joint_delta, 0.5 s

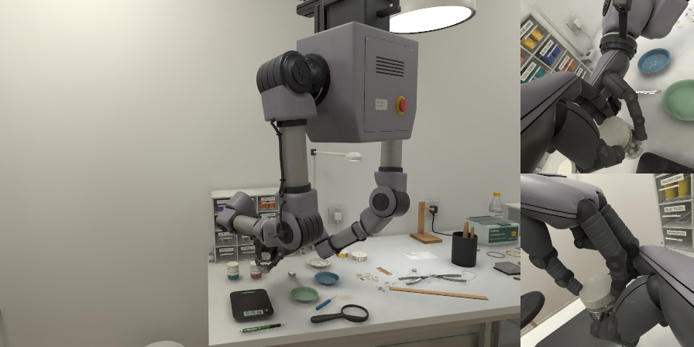R joints -11 -9 65 -101 46 128, 350 46 864, -11 83 -55, 98 18 6, 38, tips 14 19 124, 23 71 125, 5 74 126, -12 42 56, -28 39 51. L joints -8 -4 95 -147 78 102, 349 45 901, 0 -1 -100, -29 96 -1, 37, tips 15 -20 124, 23 -72 126, 5 -72 125, -12 -42 56, -27 -39 52. Torso joints 623. Base. Camera -511 743 1332, 77 -62 -13, -63 -78 -3

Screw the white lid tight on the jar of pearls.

R604535413429663488485t504536488i498481495m500480493r500501500l500501500 L591496396495662262485t503467489i498519495m500515495r500500500l500499499 B500500500
